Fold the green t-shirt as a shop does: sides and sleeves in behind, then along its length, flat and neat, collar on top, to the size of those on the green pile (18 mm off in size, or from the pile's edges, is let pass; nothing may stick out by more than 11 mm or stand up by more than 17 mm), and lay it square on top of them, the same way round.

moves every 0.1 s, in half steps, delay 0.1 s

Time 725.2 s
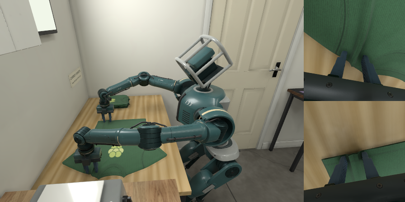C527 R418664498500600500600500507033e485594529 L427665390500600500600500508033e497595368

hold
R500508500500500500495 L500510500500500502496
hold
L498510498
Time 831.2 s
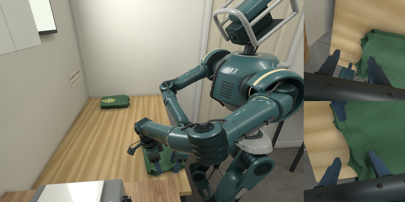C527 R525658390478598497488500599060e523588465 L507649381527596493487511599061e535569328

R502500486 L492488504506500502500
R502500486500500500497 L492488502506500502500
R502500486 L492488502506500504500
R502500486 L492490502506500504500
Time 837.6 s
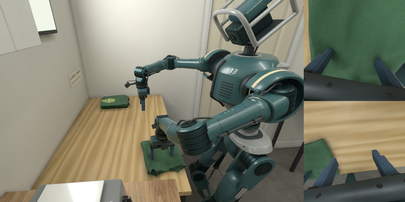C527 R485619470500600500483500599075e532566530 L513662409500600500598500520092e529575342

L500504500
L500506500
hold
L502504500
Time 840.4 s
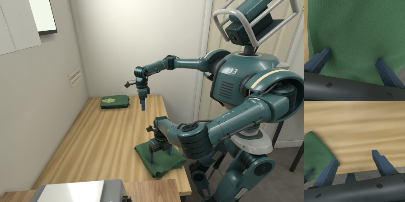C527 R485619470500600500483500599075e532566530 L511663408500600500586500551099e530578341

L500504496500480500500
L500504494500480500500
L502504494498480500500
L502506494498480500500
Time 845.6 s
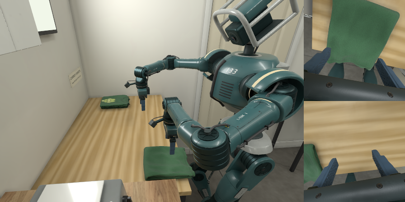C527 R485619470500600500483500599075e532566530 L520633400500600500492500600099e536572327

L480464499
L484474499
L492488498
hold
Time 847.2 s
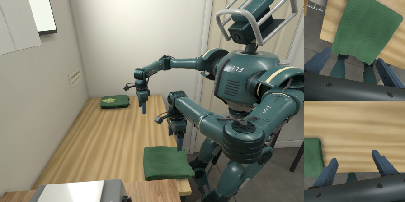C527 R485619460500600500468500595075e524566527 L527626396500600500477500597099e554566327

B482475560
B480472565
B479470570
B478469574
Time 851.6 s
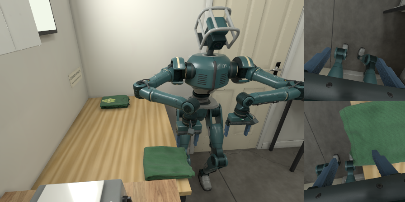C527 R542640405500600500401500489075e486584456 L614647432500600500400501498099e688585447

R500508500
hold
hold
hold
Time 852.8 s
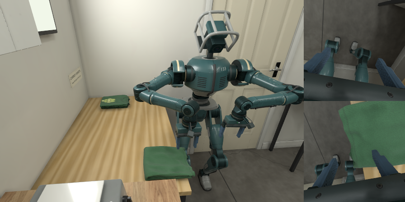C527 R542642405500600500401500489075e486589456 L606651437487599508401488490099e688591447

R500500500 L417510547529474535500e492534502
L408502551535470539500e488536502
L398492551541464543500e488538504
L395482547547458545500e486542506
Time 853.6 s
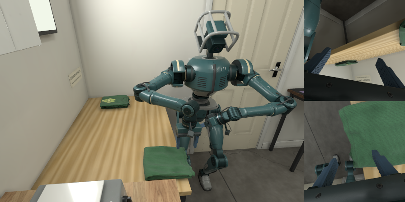C527 R542642405500600500401500489075e486589456 L564646455424556533443468424099e681608448

L423452480573440540500e483554521
L437458462577440536500e483554523
L450468448579440533500e481554525
L466484437577440532500
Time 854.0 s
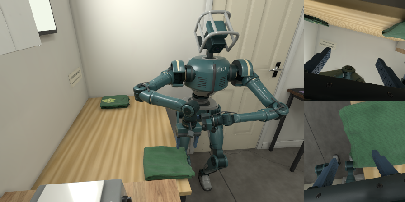C527 R542642405500600500401500489075e486589456 L549636450403517514488510401099e678619452

L482500431577440530500
L496516430575442526500
L506530432571444524500e483542531
L516544439565448520500e483540531
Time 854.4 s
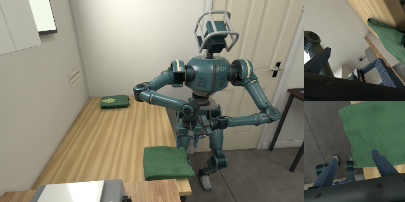C527 R542642405500600500401500489075e486589456 L545637435403500474520563425099e674629458

L524554449561450516500e485536530
L527558459554454514500e487530528
L527558471548458512500e487526524
L529556479540464509500e489524522
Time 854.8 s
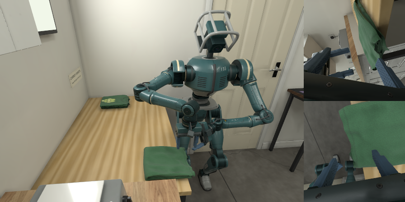C527 R542642405500600500401500489075e486589456 L550648425418508443530590469099e670637464

L528550485534470505500e491518518
L522540491526476505500e492514514
L516530495518482503500e494510510
L510520498510490502500e496506506
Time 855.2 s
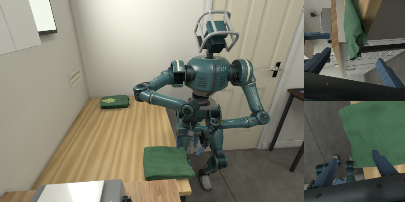C527 R542642405500600500401500489075e486589456 L555658422431520431529596498099e668641468

L504508500506496500500
hold
hold
hold
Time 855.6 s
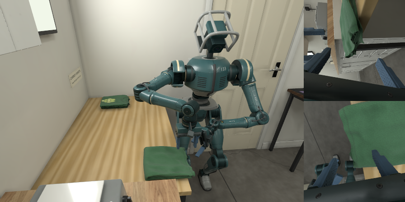C527 R542642405500600500401500489075e486589456 L556660422433523429529596503099e668641469

R502500494500500504500
R502500490498500508503
R503500484496498512500
R503500480497498516500
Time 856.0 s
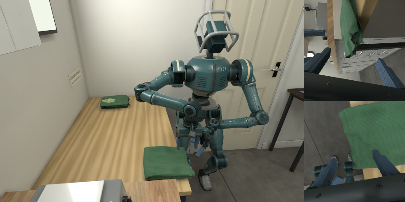C527 R543642404496600499401496489078e487589454 L556660422433522429529596503099e668641469

R505498474495498520500
R507498470495498522500
R509498470495498522500
R509498468495498524504
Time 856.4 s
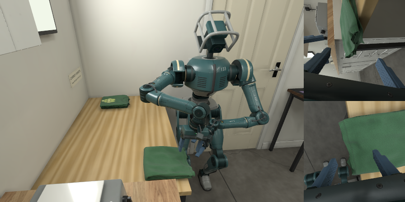C527 R544642398481598496403481488078e494587449 L556660422433522429529596502099e668641469

R511498470495498524500
R511498474495498524500
R511498476493498522500
R511498478493498522504
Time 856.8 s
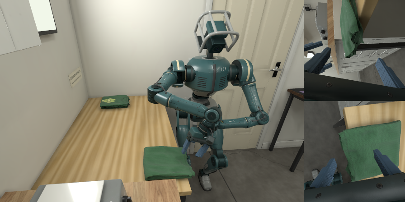C527 R546641392464593492408463488082e505586443 L556660422433522429529596502099e668641469

R513500480495498524500
R515500480495500524500
R517506481495498522500e557488482
R519510483495498522503e558482486
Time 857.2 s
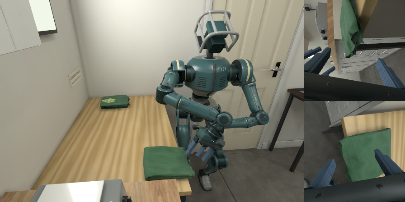C527 R549642387448585488416447489086e516585439 L556660422433522429529596502099e668641469

R519514483495498522500
R521520483495498522500
R520522485495498522500
R518524487495498524504
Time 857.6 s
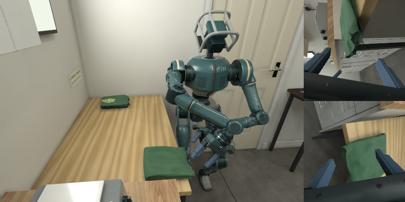C527 R554645384435574484426433490089e529584436 L556660422433522429529596502099e668641469

R514524490495498524500
R512524494495498522500
R506522496495498522500
R502522498495498522503
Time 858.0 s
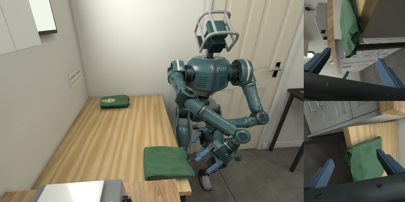C527 R557650382423561480439421492093e542589436 L556660422433522429529596502099e668641469

R502522502495498522500
R500524504495498524500
R500524504495498524500
R500524504495496522503
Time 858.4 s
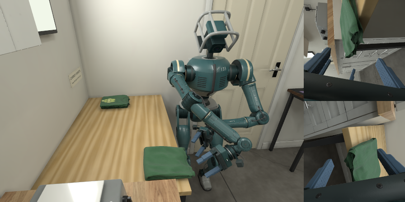C527 R556656383414545477454411495096e551596439 L556660422433522429529596502099e668641469

R500522506495496520500
R498518506497498518500
R498512504496500514500
R500508504496500510500
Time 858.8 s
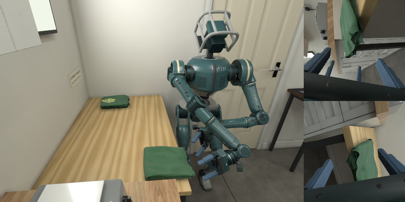C527 R556660384409532475468405497099e559604442 L556660422433522429529596502099e668641469

hold
hold
hold
R496502500 L496500498
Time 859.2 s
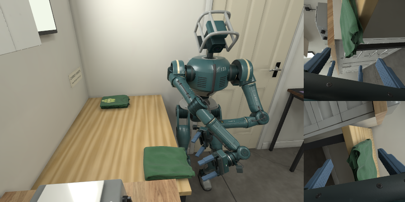C527 R556661384408528474471404498099e561607444 L556660422433522429529596502099e668641469

R494502500500500500497 L492502498500500502496e490512514
R488504498500500502500 L486502498e485518520
R486504498500500502496 L482504501498500502494e481518519
R484506499500500502500 L480502499498500502500e478516515
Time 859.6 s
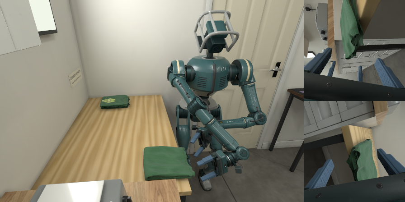C527 R555661384407528474472404498093e560607444 L554660422433522429528596502093e666643471

R482504499500500502497 L478504499500500504496e477514517
R482504499500500504500 L478504499e475514517
R482504499500500504497 L478504499500500502500e477514517
R484506499 L478504499500500504500e475514517
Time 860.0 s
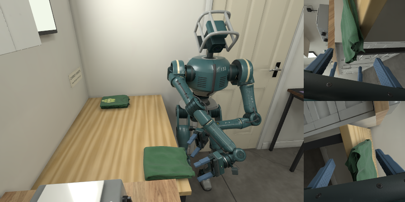C527 R551662384407526474474403498087e558607443 L549661422432520429526596502089e661646475

R484504497500500502497 L478502499500500504494e475512517
R484504497 L478502499e475512517
R482504499500500502500 L478504499500500502500e475510517
R482504499500500504500 L480504499e475510519
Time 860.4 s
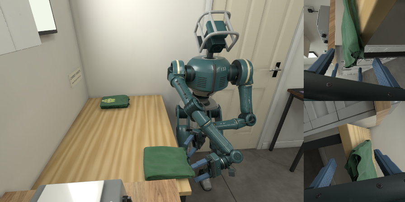C527 R547663383407524474475403498084e556608443 L544661421432519429524597502083e656649478

R484504499500500504496 L482502499498500502496
R490504500 L486502498
R492504500 L490502498500500502500e485508517
L494502500e491506516
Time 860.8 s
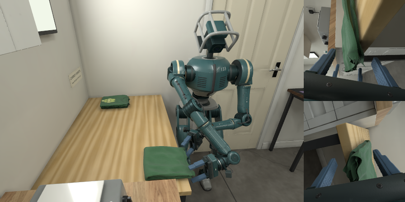C527 R544664383406522474477403498080e554609443 L541662421432517429523597501079e651651481

Le496502508
hold
hold
R498500500500500500494 L498500500500500500494
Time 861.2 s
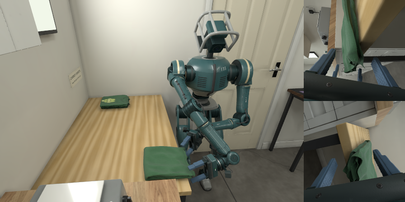C527 R544664383406522474477403498080e554609443 L540662421432517429522597502079e650652484

R498498500498500500486 L496500498500500500486
R496498498 L494500498
R494498498500500500489 L492500498500500500491
L492500500
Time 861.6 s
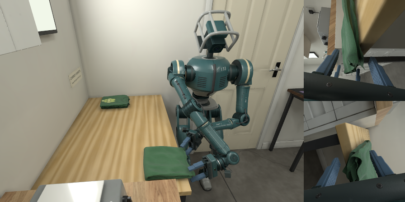C527 R543664383406522474477403499061e554608443 L539662421432517429522597502061e649652483

R496500500 L494500500
hold
hold
R500500500500498502492 L500500500500500500492
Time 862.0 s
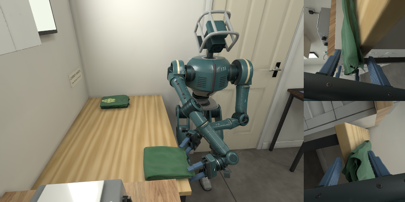C527 R543664383406522474477403498058e553608442 L538662421432517429523597502058e647652483

hold
R500500500500500500500
R500500500500500500493 L500500500500500500493
hold
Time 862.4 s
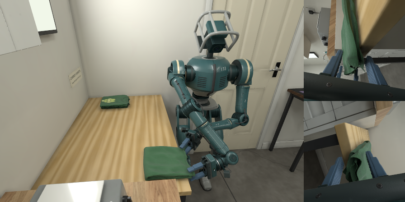C527 R542664383406522473478402498046e553608442 L538662421432517429523597502046e647652483

R500500500500500500493 L500500500500500500493
hold
R500500500500500500490 L500500500500500500494
R500500500500500500490
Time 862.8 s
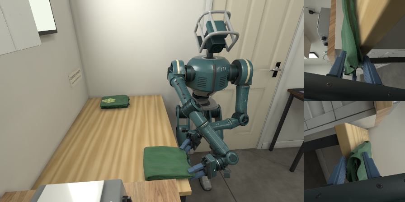C527 R543664383406522473478402498032e553608442 L538662421432517429523597502032e647652483

R500500500500500500503
hold
R500500500500500500497 L500500500500500500492
hold
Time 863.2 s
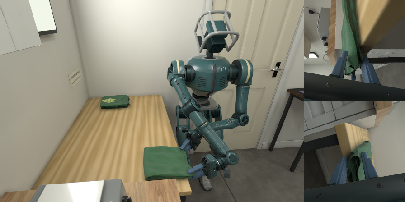C527 R543664383406522473478402498030e553608442 L538662421432517429523597502026e647652483

L500500500500500500503
hold
R500500500500500500495 L500500500500500500492
hold
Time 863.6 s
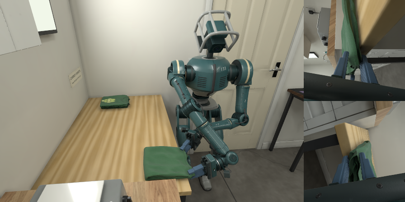C527 R543664383406522473478402498019e553608442 L538662421432517429523597502025e647652483

hold
L500500500500500500503
R500500500500500500495 L500500500500500500497
hold
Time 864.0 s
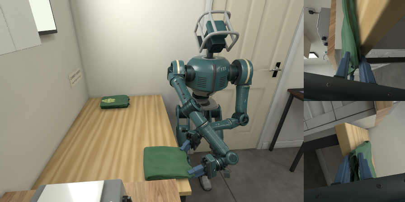C527 R543664383406522473478402498014e553608442 L538662421432517429523597502018e647652483

hold
hold
R500500500500500500496 L500500500500500500494
hold
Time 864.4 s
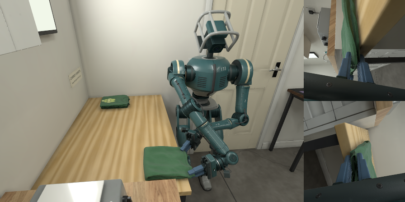C527 R543664383406522473478402498009e553608442 L538662421432517429523597502010e647652483

R500500500500500500495
hold
hold
hold
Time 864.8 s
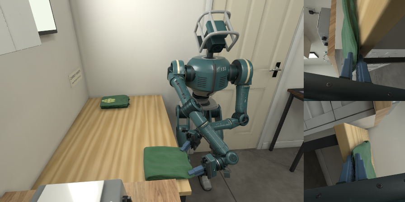C527 R542664383406521473478402498006e553608442 L538662421432517429522597501008e647652484

hold
hold
hold
hold
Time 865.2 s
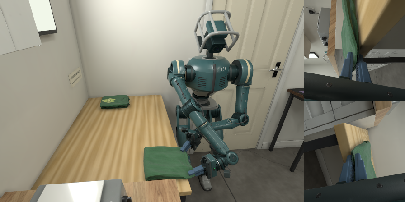C527 R542664383406521473478402498006e553608442 L538662421432517429522597501008e647652484

hold
hold
hold
hold
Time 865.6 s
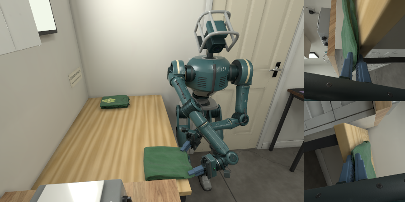C527 R542664383406521473478402498006e553608442 L538662421432517429522597501008e647652484

hold
hold
hold
hold
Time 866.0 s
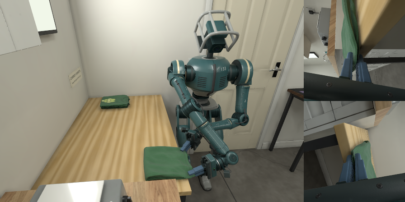C527 R542664383406521473478402498006e553608442 L538662421432517429522597501008e647652484

hold
hold
hold
hold
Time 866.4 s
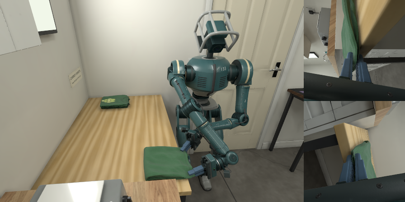C527 R542664383406521473478402498006e553608442 L538662421432517429522597501008e647652484

hold
hold
hold
hold
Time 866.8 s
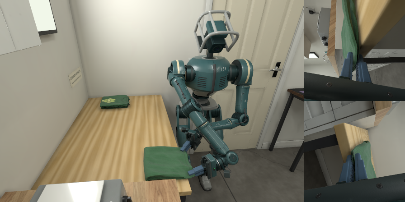C527 R542664383406521473478402498006e553608442 L538662421432517429522597501008e647652484

hold
hold
hold
hold
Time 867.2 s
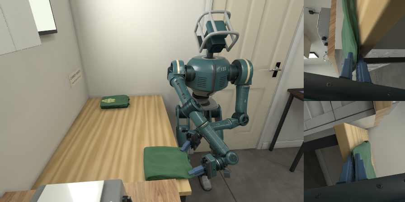C527 R542664383406521473478402498006e553608442 L538662421432517429522597501008e647652484

hold
hold
hold
hold
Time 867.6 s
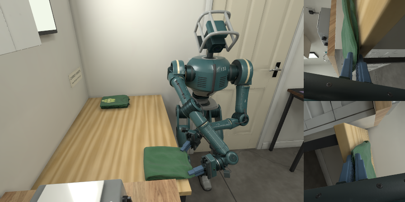C527 R542664383406521473478402498006e553608442 L538662421432517429522597501008e647652484

hold
hold
hold
hold
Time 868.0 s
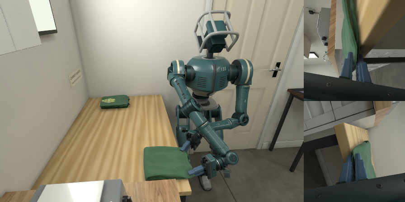C527 R542664383406521473478402498006e553608442 L538662421432517429522597501008e647652484

hold
hold
hold
hold
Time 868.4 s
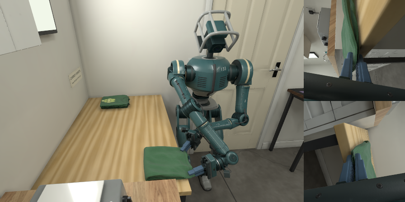C527 R542664383406521473478402498006e553608442 L538662421432517429522597501008e647652484

hold
hold
hold
hold
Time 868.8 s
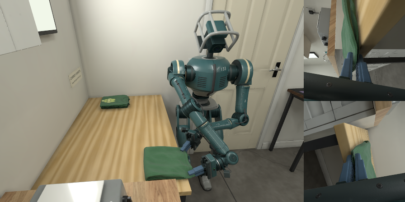C527 R542664383406521473478402498006e553608442 L538662421432517429522597501008e647652484

hold
hold
hold
hold
